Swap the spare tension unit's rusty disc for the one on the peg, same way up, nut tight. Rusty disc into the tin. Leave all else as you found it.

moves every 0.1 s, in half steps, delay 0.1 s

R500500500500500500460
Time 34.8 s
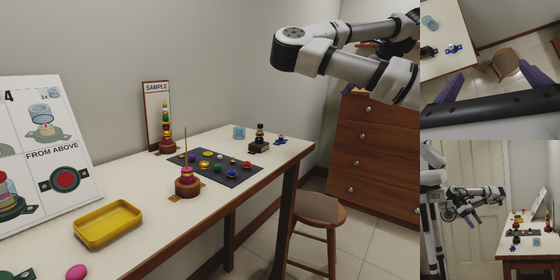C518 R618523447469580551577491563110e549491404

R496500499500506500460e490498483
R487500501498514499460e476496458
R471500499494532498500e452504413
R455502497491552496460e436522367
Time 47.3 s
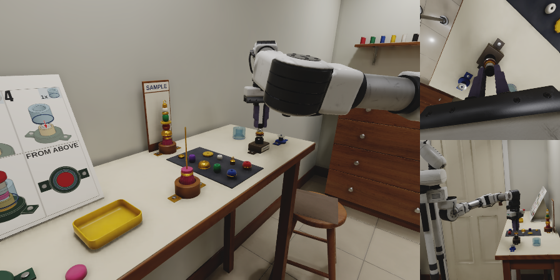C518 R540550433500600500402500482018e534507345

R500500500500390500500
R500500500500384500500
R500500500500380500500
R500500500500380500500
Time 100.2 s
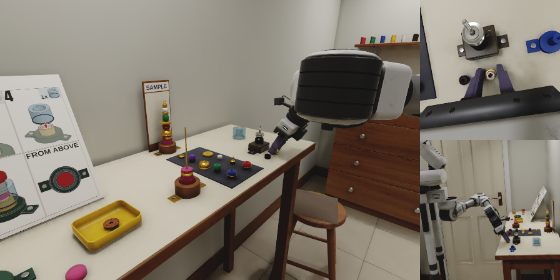C518 R551570426465588531566500575022e539507325

hold
R500500500500500500494
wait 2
R500490500
R500476500
R500452500
R500432500
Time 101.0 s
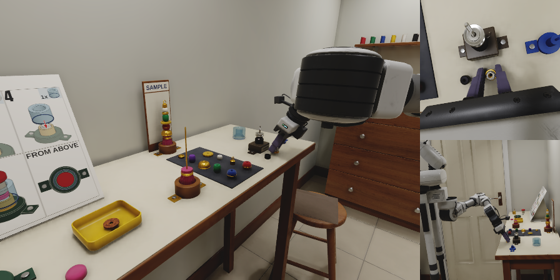C518 R551567426465588531566500575022e540504324

R499414502
R495410504
R485424511
R472448522
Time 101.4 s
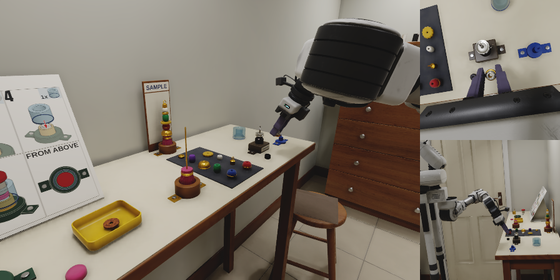C518 R550550426465588531566500575022e541496324

R455476534
R446494540
R454504533
R470504520
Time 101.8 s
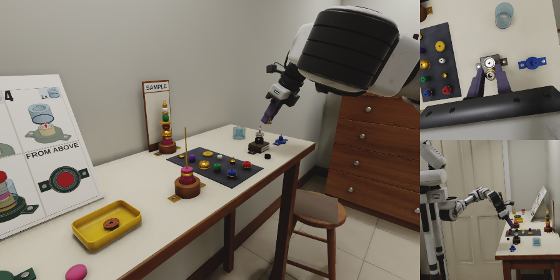C518 R542545433465588531566500575022e540496328

R487502511
hold
hold
hold
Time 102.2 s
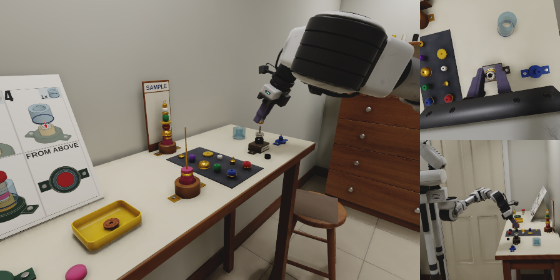C518 R539546435465588531566500575022e539496329

R498506499
R498512499
R500514500
R500512500
R500508500
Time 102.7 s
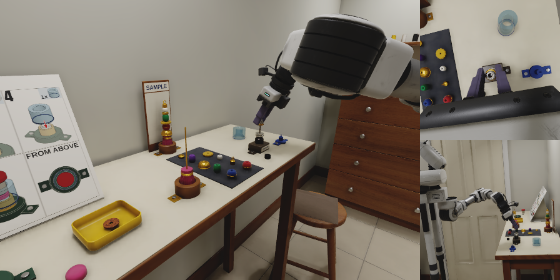C518 R539548435465588531566500575022e539497329

R500508500
R500508500
R500510500
R500514500
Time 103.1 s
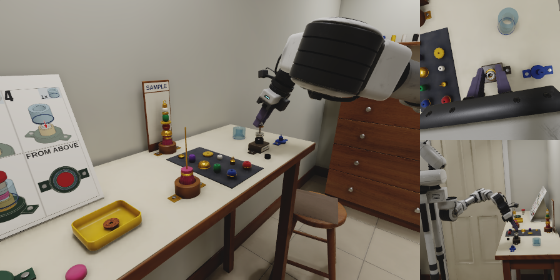C518 R539550435465588531566500575022e539498329

R500518500
R500520500
R500520500500500500511
R500514500
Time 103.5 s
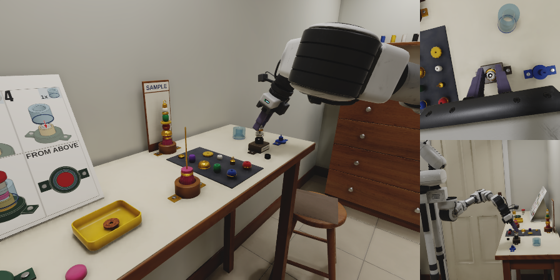C518 R539553435465588531566500575022e538500329

hold
hold
R500500500
hold
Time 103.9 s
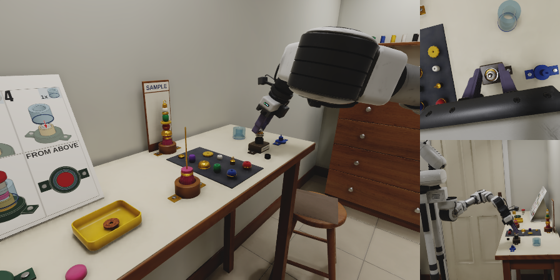C518 R539554435465588531566500575033e538500329

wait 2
R500488500
R501476498
R501464496
R501462488498500499500
R504472478493498492500
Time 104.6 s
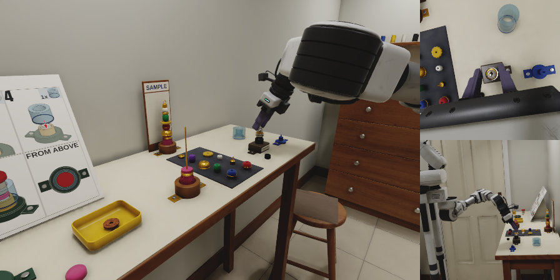C518 R539549434465588531566500575033e539497328

R507488463487494483500
R509504440477490473500
R513514425472488467500
R514524431473490466500
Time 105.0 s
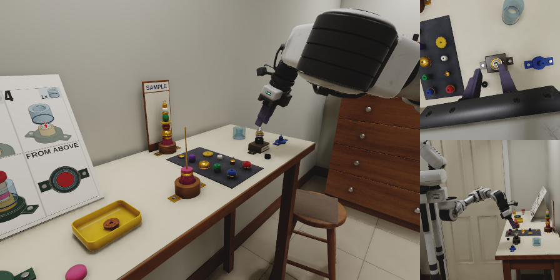C518 R540548425475595519562500578033e541495324

R513534448478492472500
R510552465482494477500
R511566478485494479500
R507558488489496485500
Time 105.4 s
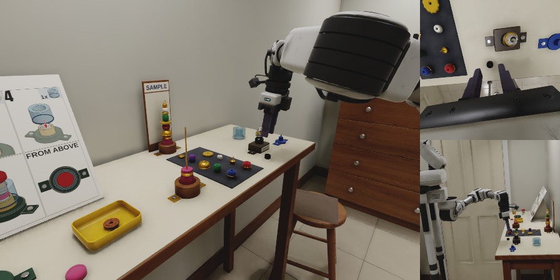C518 R543556415494600505558500581033e541500323

R504540495493498490500
R501518498
hold
R500500500
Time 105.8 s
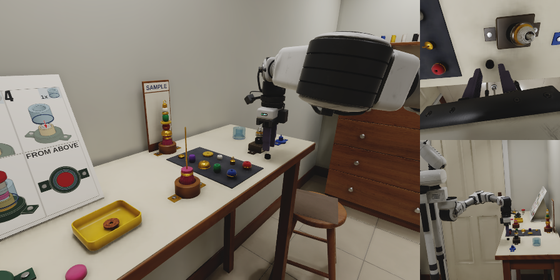C518 R544563414500600500557500582033e540502324

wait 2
R500506500
R500516500
R500528500
R499534502
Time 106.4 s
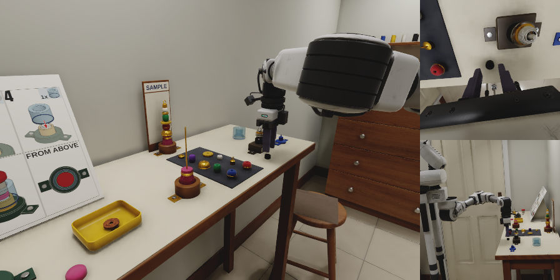C518 R544565414500600500557500582033e540503324

R499530502
R500522500
hold
R500504500
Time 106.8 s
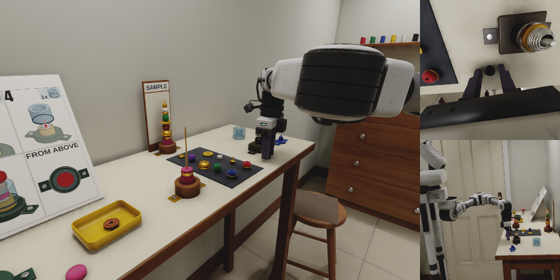C518 R544570414500600500557500582033e539505325

hold
R500500500500500500480
R500500500
hold
hold
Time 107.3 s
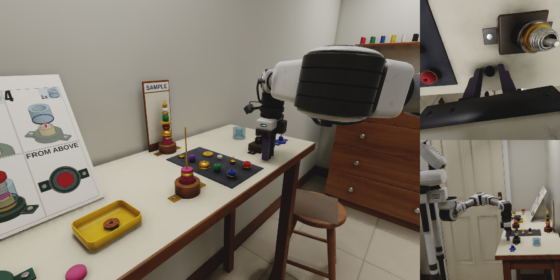C518 R544570414500600500557500582017e539506325

hold
hold
R500500500500500500494
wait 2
R500488500
R500474500500498500500
R500468500500496500500
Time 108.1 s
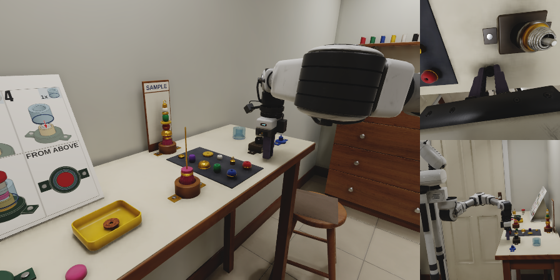C518 R544568414500600500556500583017e539504325

R500468500500488500500
R500462500500472500500
R500450500500454500500e504474501
R500440500500438500500
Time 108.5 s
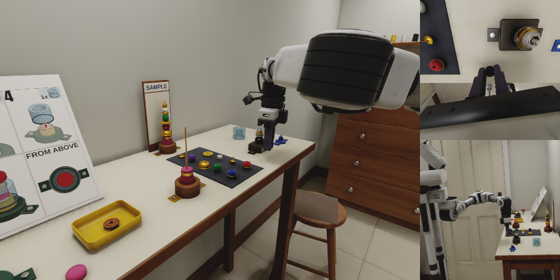C518 R544560414500600500541500591017e540500324

R500432503498428499500
R499438512498424499500
R497448520500422500500
R495466531500422500500
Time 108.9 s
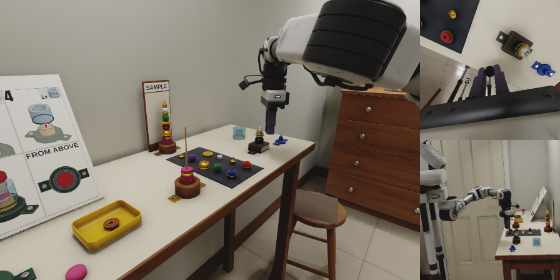C518 R544548416500600500490500600017e542490327

R493480540500422500500
R490494547500422500500e493478547
R489502552500422500500e482510549
R491506553502426501500e481518550
